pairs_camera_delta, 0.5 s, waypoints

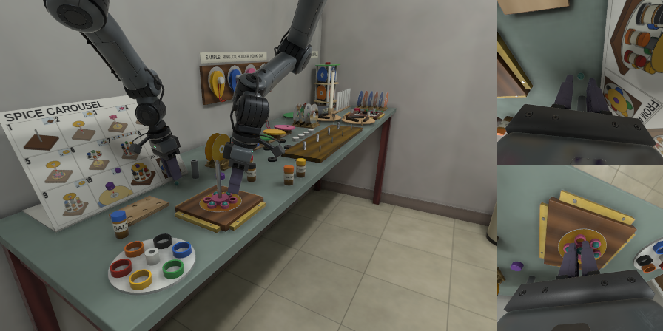R -38 57 777, -22 90 36, -9 35 -93, 12. L -238 26 935, 19 87 46, -63 -25 73, 28. Base. Camera 1164, -3 -94 -35

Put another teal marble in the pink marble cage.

R: position x=+0 y=+1 z=-3 rotation rx=-0.3 ry=+0.3 rz=+0.1 grip=-12 | L: position x=+0 y=-1 z=+1 rotation rx=+0.1 ry=-0.1 rz=+0.0 | base forward=+0 left=+0 turn_left=+0.0
